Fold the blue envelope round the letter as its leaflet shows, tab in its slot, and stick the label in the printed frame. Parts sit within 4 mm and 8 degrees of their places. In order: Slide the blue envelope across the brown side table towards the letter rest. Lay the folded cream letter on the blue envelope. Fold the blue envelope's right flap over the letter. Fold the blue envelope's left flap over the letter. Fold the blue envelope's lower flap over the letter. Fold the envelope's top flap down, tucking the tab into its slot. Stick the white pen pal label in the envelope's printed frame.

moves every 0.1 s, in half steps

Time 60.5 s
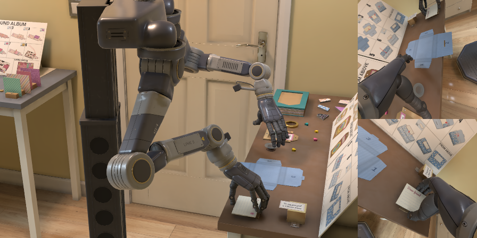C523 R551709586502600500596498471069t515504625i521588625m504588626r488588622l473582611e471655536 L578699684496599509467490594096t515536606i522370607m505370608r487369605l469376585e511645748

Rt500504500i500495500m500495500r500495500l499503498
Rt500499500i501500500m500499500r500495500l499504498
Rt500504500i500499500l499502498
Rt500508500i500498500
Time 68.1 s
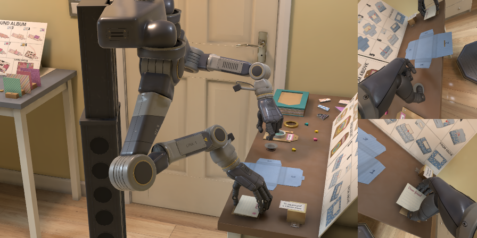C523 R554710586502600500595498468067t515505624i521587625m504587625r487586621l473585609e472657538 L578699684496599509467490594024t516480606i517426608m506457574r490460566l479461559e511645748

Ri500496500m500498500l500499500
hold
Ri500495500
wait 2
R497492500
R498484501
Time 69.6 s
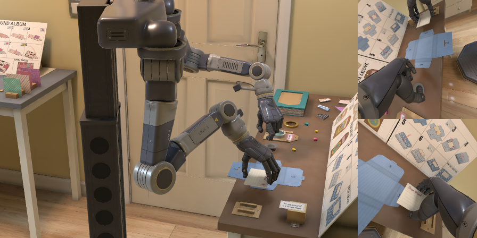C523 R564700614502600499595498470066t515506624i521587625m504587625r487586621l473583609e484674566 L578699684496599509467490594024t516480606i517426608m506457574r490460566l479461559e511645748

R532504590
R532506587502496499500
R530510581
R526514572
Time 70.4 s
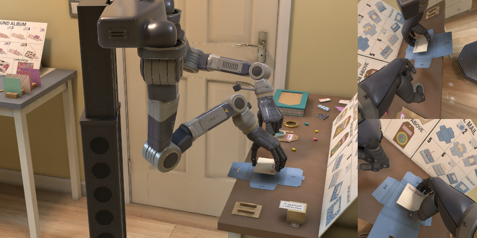C523 R574706642501600499596498473066t515506624i521587625m504587625r487586621l473583609e487676603 L578699684496600509467490594024t516480606i517426608m506457574r490460566l479461559e511645748

R502504506
R500500503
R498500501
Rt499508500
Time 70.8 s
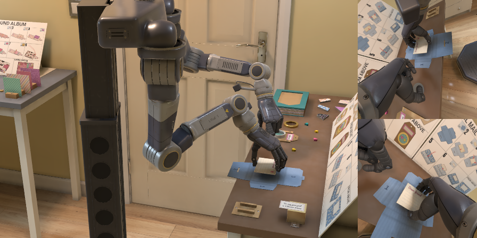C523 R575706643502600499596498473066t515506624i521587625m504587625r487586621l473583609e488675604 L578699684496600509467490594024t516480606i517426608m506457574r490460566l479461559e511645748

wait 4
R499498496 L498498497
hold
hold
hold
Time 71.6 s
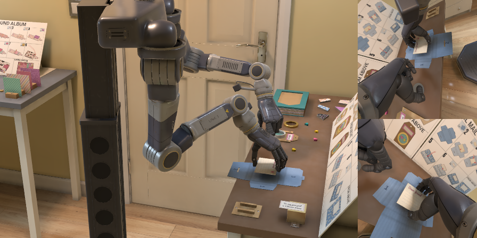C523 R575706643502600499596498473066t515506624i521587625m504587625r487586621l473583609e488675603 L578699684496600509467490594024t516480606i517426608m506457574r490460566l479461559e511645748

R497504500
R497510500500498500500
R497516500
R497518500502498499500
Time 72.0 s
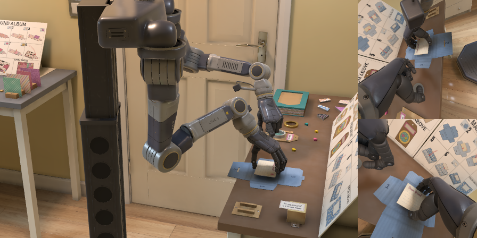C523 R575709643501600499597498474066t515506624i521587625m504587625r487586621l473583609e488676603 L578699684496600509467490594024t516480606i517426608m506457574r490460566l479461559e511645748

R497514500
R499508498
hold
R499500498
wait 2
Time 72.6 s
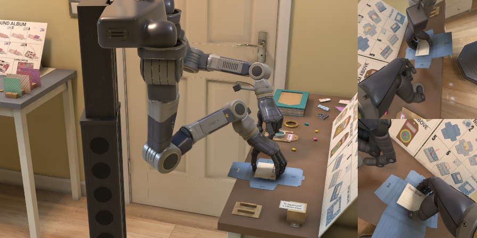C523 R575711643502600500597498474067t515505624i521587625m504587625r487586621l473583609e487676601 L578699684496600509467490594024t516480606i517426608m506457574r490460566l479461559e511645748

Rt500504500i500498500m500499500r500499500
Rt501500500i500499500m500499500r500499500
Rt500498500i500502500m500502500r500502500l500502500
Rt500497500i500503500m500503500r500503500l500503500
Rt499497500i500504500m500505500r500505500l501502500
Rt500494500i500508500m500507500r500509500l501507499
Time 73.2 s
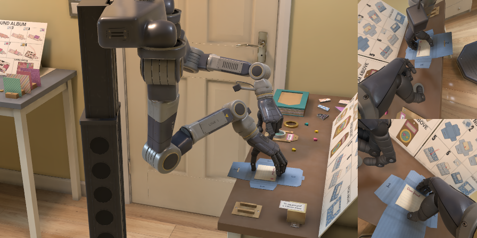C523 R575711643502600500597498474074t515502624i521591625m504591625r487590621l473586609e487676601 L578699684496600509467490594024t516480606i517426608m506457574r490460566l479461559e511645748

Ri500506500l500509498
hold
Rr500501500l499505498
hold
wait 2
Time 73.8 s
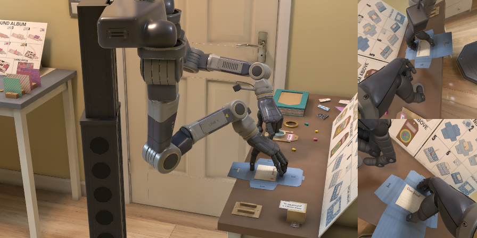C523 R575711643502600500597498474083t515497624i521596625m504595625r487596622l472596606e487676601 L578699684496600509467490594024t516480606i517426608m506457574r490460566l479461559e511645748

R499496498500498500500
R497488500
R497476500
R499462498
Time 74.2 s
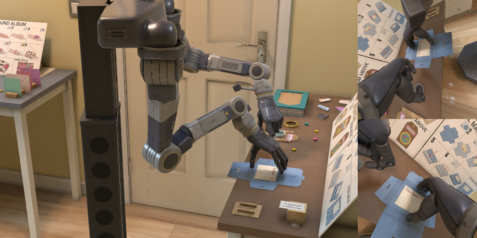C523 R575708644502600500597498475083t515497624i521596625m504595625r487596622l472596606e488676602 L578699684496600509467490594024t516480606i517426608m506457574r490460566l479461559e511645748

R499460498
R499468498
R499480498
R498490497
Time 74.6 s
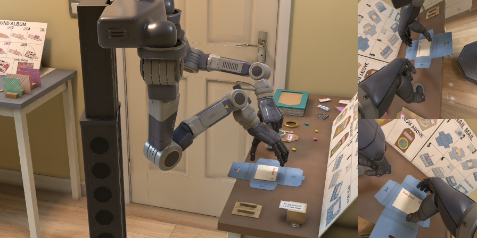C523 R575701644502600500597498475083t515497624i521596625m504595625r487596622l472596606e488675604 L578699684496600509467490594024t516480606i517426608m506457574r490460566l479461559e511645748

R499494498
hold
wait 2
Ri500501500m500499500
Rt500498500i498503500m500488499r500492500l500499500
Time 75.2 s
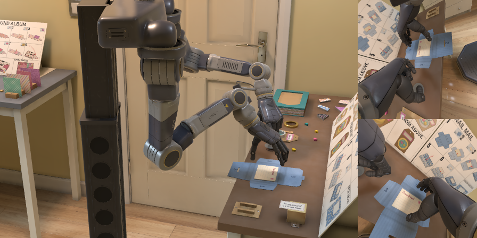C523 R575701644502600500597498475084t515497624i521596625m504595625r487596622l472596606e488675605 L578699684496600509467490594024t516480606i517426608m506457574r490460566l479461559e511645748

Rt500495500i496507500m501461482r501466492l502481504
Rt500492499i495508499m501454463r502448469l506453493
Rt500493499m502464457r502456451l506446466
Ri498503499m501485471r501478456l503465449
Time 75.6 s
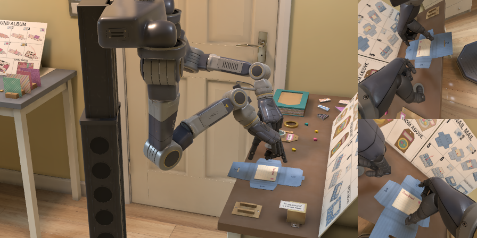C523 R575701644502600500597498475071t515489623i516604624m505545585r489541582l479539589e488675605 L578699684496600509467490594024t516480606i517426608m506457574r490460566l479461559e511645748

Rr501495478l500491462
Rm500499493l500502486
Rm500500495r501500498l500502496
R497500495500498500500t500508501i499492501r500500496l501501497
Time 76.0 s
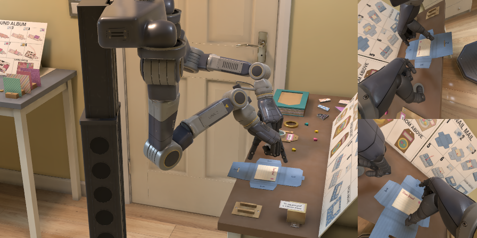C523 R575701644502600500597498475071t515488623i516606624m506544575r490540569l478539562e488675605 L578699684496600509467490594024t516480606i517426608m506457574r490460566l479461559e511645748

R497500492500494500500t500511501i499488502
R497500485499488498500t500514500i500488501r500500498
R497502478499482498500t500511496i500487493
R496504473502478499500t500511490i500488489
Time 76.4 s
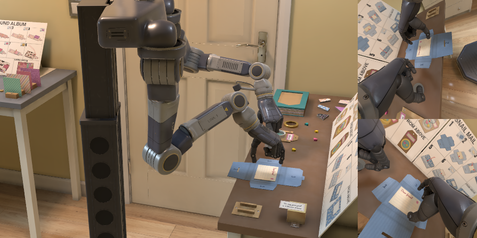C523 R574701640502600499599498486045t515505622i515587622m506544575r490540566l479539560e488676600 L578699684496600509467490594024t516480606i517426608m506457574r490460566l479461559e511645748

R496504471502476499500t501512483i501488483 L499500496
R496504471500476500500t500510486i501490488 L496502488
R496506471499476498500t500507496i500499500 L491508477502502499500
R496506471500476497500t500510498i501492498m500500498r500501498l500500498 L487514465503504500500
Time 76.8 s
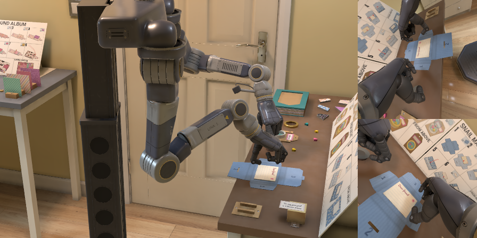C523 R574703634503600500600497505029t516517609i516578611m506544574r490540566l479539560e486677589 L577701681497599510468489594024t516480606i517426608m506457574r490460566l479461559e511646747

R495504469502476499500t500503498i500498498m501500500r500500499l500500499 L485518452503506500500
R495504469502474499500t500499497i500499496 L484520445503506500500
R498506470500474497500t500498498i500501499m500500501r500500501l500500501 L482520444503506500500
R496506471499476498500 L484520445503506500500
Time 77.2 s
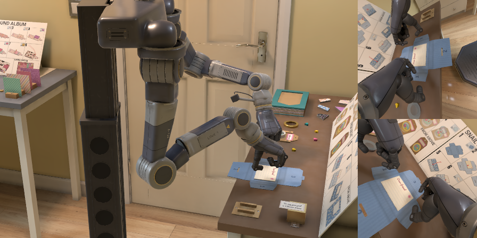C523 R574704628504600501597496522026t516519606i516575608m507544574r490540566l479539559e484677579 L574705670496599512472487595024t516480607i517426608m506457574r490460566l479461559e516648743

R495504472500476500500t500501500i500499500 L483522448e524508478
R496504471502476499500 L484522457502504499500
R496506471502476499500e494494470 L490520468502504499500
R496508473498476497500e495494469 L493520480
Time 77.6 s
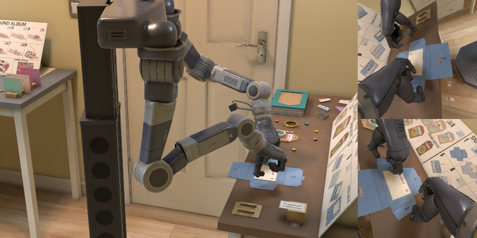C523 R573705621505600502591495542024t516520606i516574608m506544574r490540566l479539560e482676573 L571710661497599514476486596024t516480606i517426608m506457574r490460566l479461559e520650739

R494510477494480495500e495492469 L497520492
R492514481490484492500 L497520500
R492518489488488489500 L498520501
R491520491486492488500 L497514500
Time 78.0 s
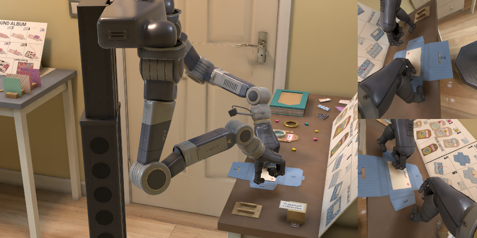C523 R572709618512599495585493552024t516520606i516574608m506544574r490540566l479539560e481674565 L571714660497599513475486596023t516480607i517427606m506457574r490460566l479461559e520652737

R490520492485494486500 L498512501i499499501
R491518494488494489500
R495512496491496494500 L498512504
R499506498495498496500 Li499497503
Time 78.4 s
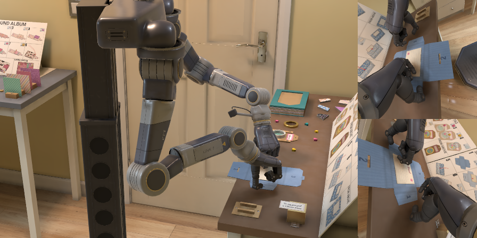C523 R571712616519597487582491556024t516520606i516574608m506544574r490540566l479539560e480672559 L572715659497599512475488596022t516480606i517429605m506457574r490460566l479461559e519652737

R499504498 Li499496504
R499502498499500498500 Li499495504
hold
Li498494505
hold
Li498493505
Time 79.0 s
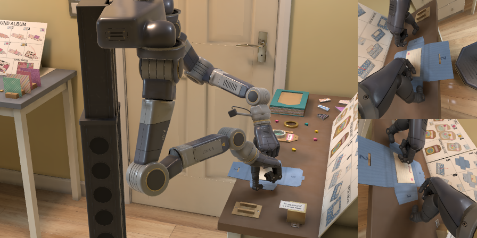C523 R571712616520597486582491556024t516520606i516574608m506544574r490540566l479539560e480671559 L571714660497599512475488596023t516480607i517428606m506457574r490460566l479461559e519652737

hold
Li498492505
hold
Li498492505
R501500502 Li498491505
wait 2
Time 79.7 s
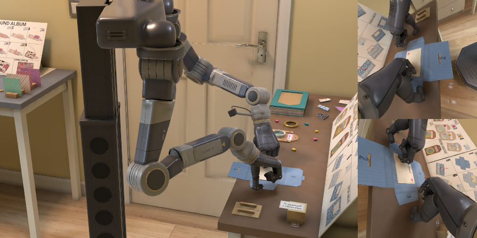C523 R572712616520597486582491556024t516520606i516574608m506544574r490540566l479539560e480672559 L571714660497599511475488596023t516480607i517428607m506457574r490460566l479461559e519652737

Li498490505
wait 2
R498504501 Li498489505
R500510503
R501514502
R501514504498502501500
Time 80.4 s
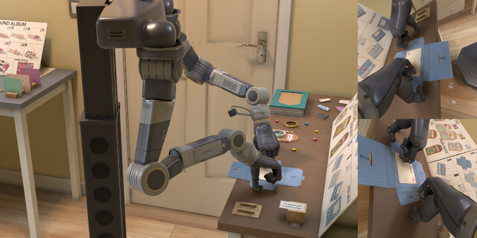C523 R571714617520597486582491556024t516520606i516574608m506544574r490540566l479539560e480672559 L571714660497599511475488596023t516480607i517427607m506457574r490460566l479461559e519652737

R500510507 Li498488505
R502504510
R504502512498500504500t501500500
R504500509496500508500 Li497488504
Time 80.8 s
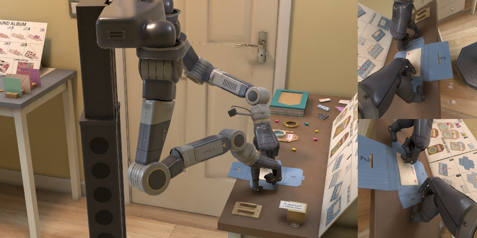C523 R572715619518597485583493556025t515519606i516574608m506544574r490540566l479539560e481673563 L571714660497599512475488596023t516480606i517427607m506457574r490460566l479461559e519652737

R505498507492500513500 Li497487504
R502498506488500518500t502501500
R502498506488500521500
R500498507486500522500
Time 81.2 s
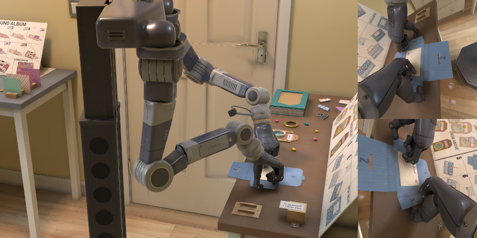C523 R572715619506597477583508555025t515518607i517573607m506544574r490540566l479539560e483676575 L571714660497599512475488596023t516480606i516427607m506457574r490460566l479461559e519652737

R501496509486500522500t503502499i500501501 L498514501
R500496510488500521500 Li497487505
R501494512490500517500t503503498
R500492514492498510500i500502501
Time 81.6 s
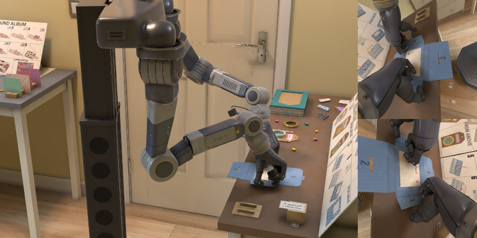C523 R572714620492594468581525554025t515519607i517573607m506544574r490540566l479539560e487677593 L571714660497599512475488596023t516480606i516427607m506457574r490460566l479461559e519652737

R501492512498500504500t504503498 Li497486505
R499494506504502499500i499500500
R498500497514502495500i500499500
R499502491520502491500t505502499
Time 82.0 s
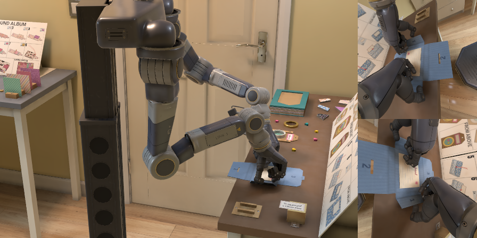C523 R572712620492595469580525554024t515520606i516575608m506544574r490540566l479539560e487677593 L571714660497599512475488596023t516480606i516426607m506457574r490460566l479461559e519652737

R499502488525506490500
R501502487527510490500
R504502488530512491500t503501500
R506502488531514493500e484490426
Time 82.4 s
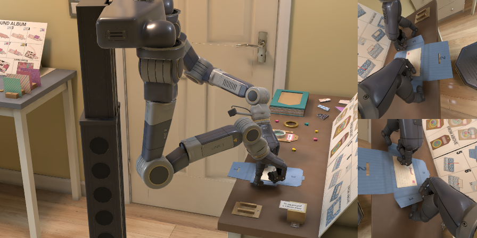C523 R572713618498600491585506552023t519521605i517574608m506544574r490540566l479539560e483677578 L571714660497599512475488596024t516480606i516426607m506457574r490460566l479461559e519652737

R508502487531514493500e483486431 Li497486505
R507504485530516494500t497499501
R505506487525522497500
R503506490520526501500t497498501
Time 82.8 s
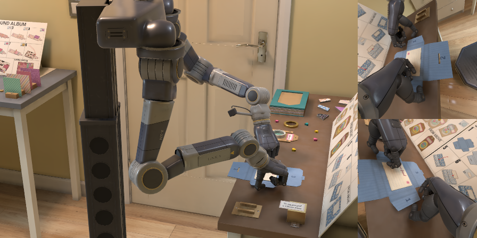C523 R574714617502599513591493540023t518521606i517574608m506544574r490540566l479539560e479674566 L571714660497599512475488596024t516480606i516426607m506457574r490460566l479461559e519652737

R503508493516526501500
R502508496512524504500
R504504502507516503500t499500500
R505498507503508500500 Li497485505
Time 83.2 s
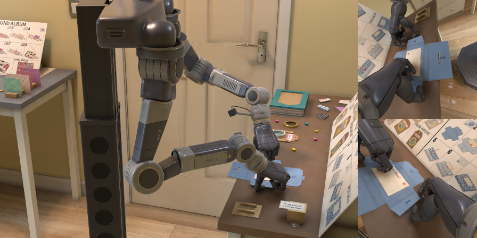C523 R574715616503598522597492524024t517520606i517574608m506544574r490540566l479539560e477673566 L571714660497599512475488596024t516480606i516426607m506457574r490460566l479461559e519652737

R503492508
R501486509
R504484512t501500500
R507486517
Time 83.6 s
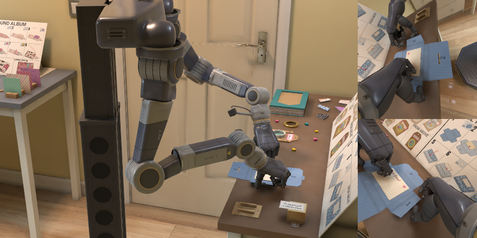C523 R575712618504597522597491522024t515520606i517574608m506544574r490540566l479539560e478674567 L571714660497599512475488596024t516480606i516426607m506457574r490460566l479461559e519652737

R507492524t502500500
R508498529
R507502527
R507506527
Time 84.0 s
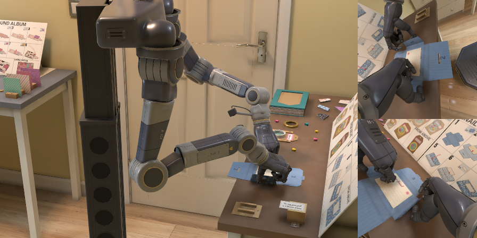C523 R576711624504597522597491522024t516520606i517574608m506544574r490540566l479539560e480675572 L571714660497599512475488596024t516480606i516426607m506457574r490460566l479461559e519652737

R508508526
R507508524t502500500
R504506517
hold
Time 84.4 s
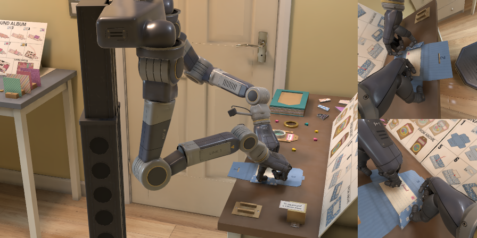C523 R578713629503597522597491523024t517520606i517574608m506544574r490540566l479539560e482676576 L571714660497599512475488596024t516480606i516426607m506457574r490460566l479461559e519652737

R499498488500498500500
R494494475497496500500
R494494467493486497500t500500501
R496498471490476497500t499500501
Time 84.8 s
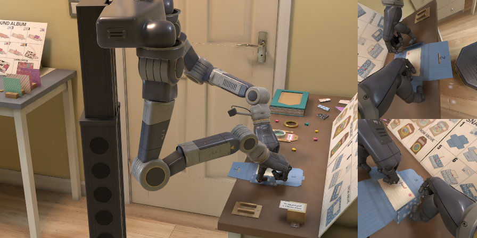C523 R577712625503598520596491528024t518520606i517574608m506544574r490540566l479539560e481676574 L571714660497599512475488596024t516480606i516426607m506457574r490460566l479461559e519652737

R502502482488472496500t499500500
R504502492487470495500
R503502498487468495500
R503502498487470495500
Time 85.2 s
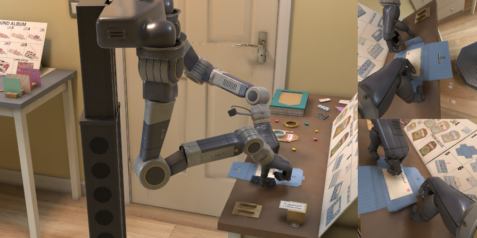C523 R578712622503599511586492550024t517520606i517574608m506544574r490540566l479539560e482677579 L571714660497599512475488596024t516480606i516426607m506457574r490460566l479461559e519652737

R504502499488474494500
R503502500490480497500
R500502500494490499500
R500500497
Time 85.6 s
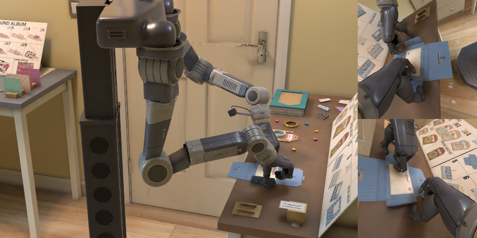C523 R578713622505600505578493562024t517520606i517574608m506544574r490540566l479539560e484677584 L571714660497599512475488596024t516480606i516426607m506457574r490460566l479461559e519652737

hold
R499500498500498500500
hold
hold
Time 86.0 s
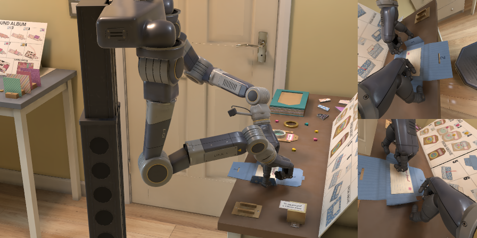C523 R578713622505600504577493563024t517520606i517574608m506544574r490540566l479539560e484677584 L571714660497599512475488596024t516480606i516426607m506457574r490460566l479461559e519652737

hold
R503504500
R502510503
R503514505
R503516508
